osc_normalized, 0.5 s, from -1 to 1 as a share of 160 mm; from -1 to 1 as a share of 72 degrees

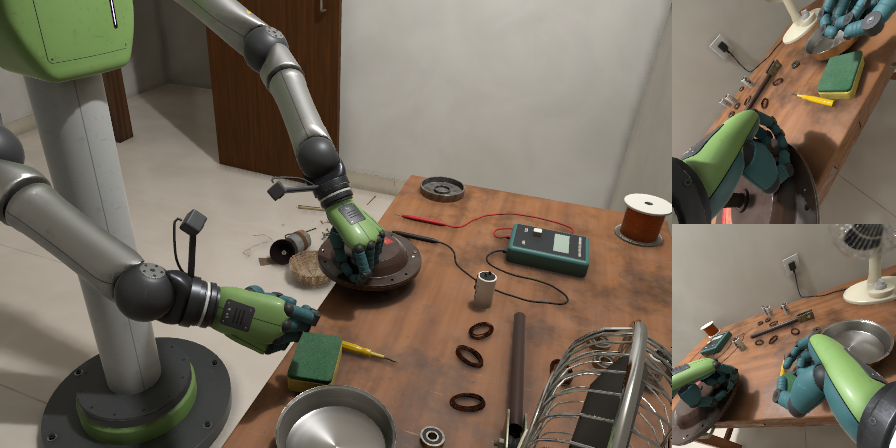R 731 -152 821, 8 86 -51, 100 -7 3, 5, tips 18 33 107, 18 61 108, 6 44 74, -10 40 66, -22 39 59. L 720 15 765, 9 -2 -100, -94 31 -9, 0, tips 17 -36 106, 20 -55 109, 6 -44 64, -10 -42 58, -22 -41 53. Camera 1103 -648 1318, -47 73 -50, 84 54 1

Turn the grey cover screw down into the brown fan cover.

[0.000, 0.001, 0.000, 0.000, 0.000, 0.000, 0.90, 0.000, 0.000, 0.000, 0.000, 0.000, 0.000, 0.000, 0.000, 0.000, 0.000, 0.000, 0.000, 0.000, 0.000, 0.000, -0.006, 0.010, -0.004, -0.001, 0.003, 0.390, 0.88, -0.002, 0.058, 0.012, -0.004, -0.063, 0.013, 0.000, 0.006, 0.008, 0.001, 0.001, 0.013, -0.004, 0.005, 0.010]
